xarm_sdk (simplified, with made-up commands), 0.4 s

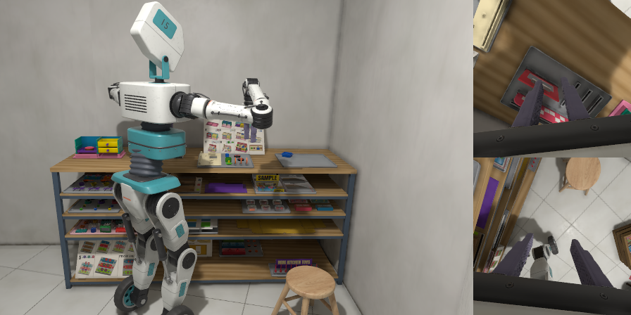R 353 -328 240, 0 0 -100, -48 -88 0, 70. L 407 366 192, 0 1 -100, -99 11 0, 34. Base. Camera -923 -1296 565, 75 61 -26, 64 -77 2
right.set_servo_cartesian([353.0, -327.7, 240.0, -179.9, 0.0, -28.9])
right.set_gripper_position(467)
left.set_servo_cartesian([407.0, 366.0, 191.7, 179.8, 0.3, -96.2])
left.set_gripper_position(225)
base.move(0.0, 0.0, 0.0)

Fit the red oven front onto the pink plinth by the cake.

right.set_servo_cartesian([352.9, -327.6, 240.1, -179.9, 0.0, -28.8])
left.set_servo_cartesian([424.9, 376.3, 177.0, 180.1, 0.3, -79.1])
